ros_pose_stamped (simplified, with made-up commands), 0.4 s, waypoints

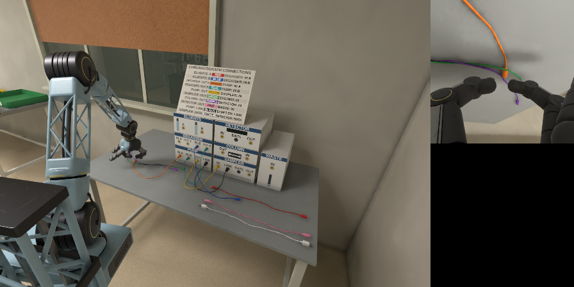R 734 177 69, 33 16 -93, -27 96 7, 18, tips 0 -22 158, 30 125 157, 0 19 160, -30 125 157. Base. Camera -340 -492 774, 88 13 -45, 16 -99 4
pose: {position: {x: 0.7339, y: 0.1772, z: 0.0693}, orientation: {x: -0.128, y: 0.974, z: 0.061, w: 0.176}}
gripper: {position: 0.0182}
thumb: {thumb_x: 0.0000, thumb_y: -0.0221, thumb_z: 0.1577}
index: {index_x: 0.0303, index_y: 0.1246, index_z: 0.1571}
middle: {middle_x: 0.0000, middle_y: 0.0194, middle_z: 0.1599}
ring: {ring_x: -0.0303, ring_y: 0.1246, ring_z: 0.1568}
base: {forward: 0.0000, left: 0.0000, turn_left: 0.000}

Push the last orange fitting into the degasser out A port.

pose: {position: {x: 0.7409, y: 0.1912, z: 0.0440}, orientation: {x: -0.139, y: 0.971, z: 0.068, w: 0.180}}
gripper: {position: 0.0183}
thumb: {thumb_x: 0.0000, thumb_y: -0.0220, thumb_z: 0.1577}
index: {index_x: 0.0303, index_y: 0.1247, index_z: 0.1573}
middle: {middle_x: 0.0000, middle_y: 0.0199, middle_z: 0.1600}
ring: {ring_x: -0.0303, ring_y: 0.1244, ring_z: 0.1571}
base: {forward: 0.0003, left: 0.0000, turn_left: 0.000}
